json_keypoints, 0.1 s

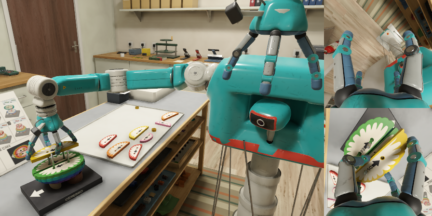R 413 -644 146, 0 -1 -100, -26 -97 1, 47, tips 0 -30 121, 78 0 120, 0 30 121, -79 0 121. L 418 -18 457, 0 0 -100, 0 -100 0, 126, tips 0 73 123, 73 0 123, 0 -73 123, -73 0 123. Base. Camera 865 -5 550, -84 -42 -35, -45 89 1
{"right": {"points": [412.8, -643.1, 265.8, 421.3, -611.7, 145.6, 404.0, -675.9, 146.0], "thumb": [0.0, -30.3, 121.4], "index": [78.0, 0.0, 120.3], "middle": [0.0, 29.6, 121.3], "ring": [-78.5, 0.0, 120.5]}, "left": {"points": [418.4, -17.7, 577.1, 418.3, -91.1, 457.4, 418.4, 55.0, 456.9], "thumb": [0.0, 72.7, 123.1], "index": [72.8, 0.0, 123.1], "middle": [0.0, -72.8, 123.1], "ring": [-72.8, 0.0, 123.1]}, "base": [0.0, 0.0, 0.000]}

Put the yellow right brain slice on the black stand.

{"right": {"points": [413.0, -643.7, 243.7, 419.4, -619.2, 123.6, 405.9, -669.5, 123.9], "thumb": [0.0, 2.0, 103.3], "index": [75.4, 0.0, 121.5], "middle": [0.0, -13.0, 92.7], "ring": [-76.0, 0.0, 121.7]}, "left": {"points": [418.4, -17.7, 577.1, 418.3, -91.2, 457.3, 418.4, 54.9, 456.8]}, "base": [0.1, 0.0, 0.000]}
